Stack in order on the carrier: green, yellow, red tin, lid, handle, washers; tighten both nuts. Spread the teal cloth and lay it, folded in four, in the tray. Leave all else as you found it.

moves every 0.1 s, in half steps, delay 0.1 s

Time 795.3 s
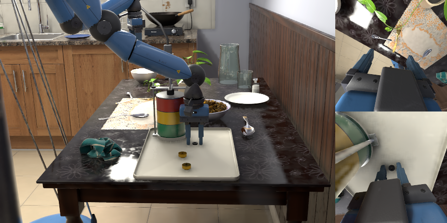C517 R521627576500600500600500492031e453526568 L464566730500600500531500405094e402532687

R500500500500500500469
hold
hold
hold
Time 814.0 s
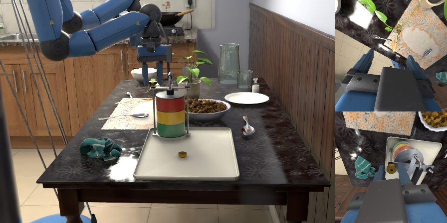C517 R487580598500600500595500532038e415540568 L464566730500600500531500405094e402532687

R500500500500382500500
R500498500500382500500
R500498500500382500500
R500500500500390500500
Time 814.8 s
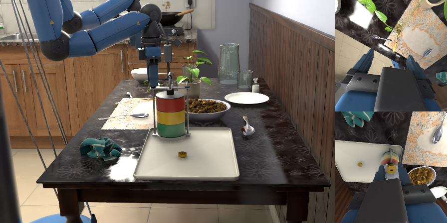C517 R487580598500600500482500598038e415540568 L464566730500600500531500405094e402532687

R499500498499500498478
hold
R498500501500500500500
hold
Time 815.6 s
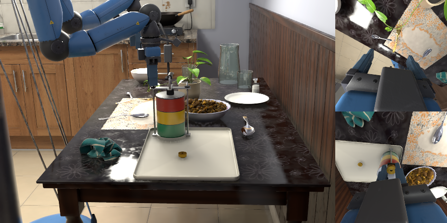C517 R487580598500600500485500599024e415540568 L464566730500600500531500405094e402532687

R500500500500606500500
R502500499500618500500
R502500499500620500500
R500500497500618500500
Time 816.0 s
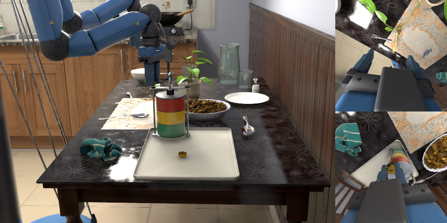C517 R487580598500600500560500580024e415540568 L464566730500600500532500405094e402532687

R499500498500618500500
R499500498500618500500
R499500498500618500500
R499500498500618500500
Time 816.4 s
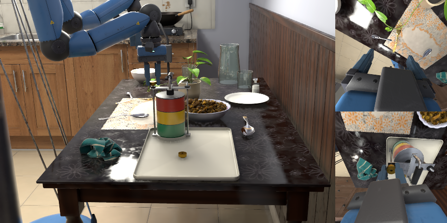C517 R487580598500600500600500504024e415540568 L464567730500600500532500405094e402532687

R499500498500620500500
R497500497500620500500
R497500497500618500500
R499500498500618500500
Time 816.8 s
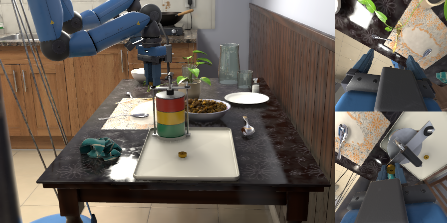C517 R487580598500600500565500424024e415540568 L464566730500600500531500405094e402532687

R499500498500618500500
R497500500500620500500
R497500500500618500500
R497500500500618500500
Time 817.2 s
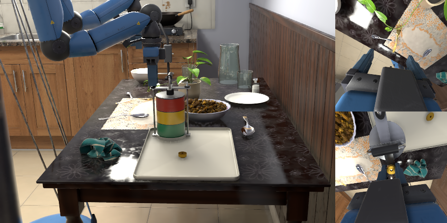C517 R487580598500600500480500402024e415540568 L464566730500600500531500405094e402532687

R497500500500618500500
R497500500500618500500
R497500500500618500500
R498500501500620500500
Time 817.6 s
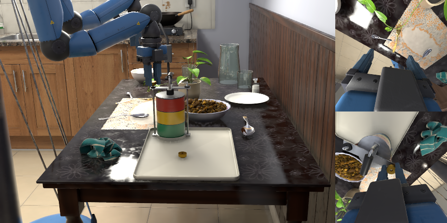C517 R487580598500600500411500454024e415540568 L464566730500600500531500405094e402532687

R498500501500618500500
R498500501500618500500
R498500501500618500500
R498500501500620500500
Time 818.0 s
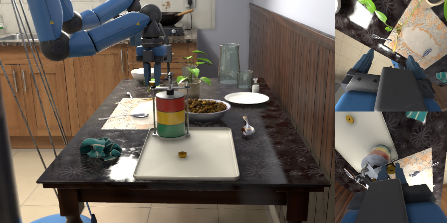C517 R487580598500600500409500541024e415540568 L464566730500600500531500405094e402532687

R500500500500592500500
R500500500500544500500
hold
hold
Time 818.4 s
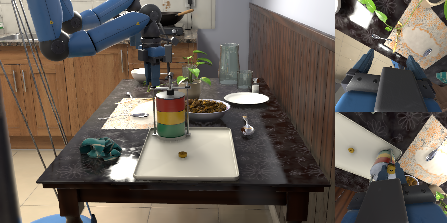C517 R487580598500600500442500582024e415540568 L464566730500600500532500405094e402532687

R500500500500500500514
hold
hold
hold
hold
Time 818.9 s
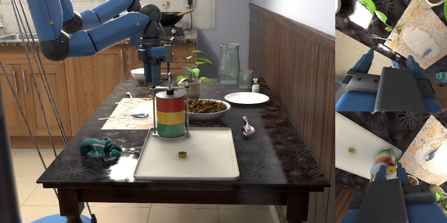C517 R487581598500600500442500582038e415540568 L464566730500600500532500405094e402532687

hold
R500498500500490500500
R500498500500450500500
R500500500500406500500
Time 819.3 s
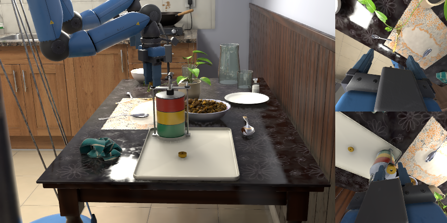C517 R487580598500600500436500577038e415540568 L464566730500600500532500405094e402532687

R500500500500386500500
R500500500500382500500
R500500500500382500500
R500500500500380500500
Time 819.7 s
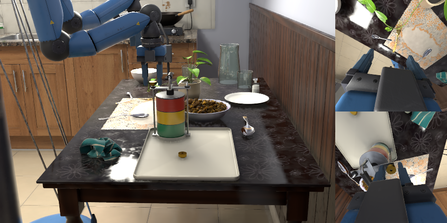C517 R487581598500600500400500503038e415540568 L464566730500600500531500405094e402532687

R500498500500382500500
R500498500500382500500
R500500500500382500500
R499500498500382500500
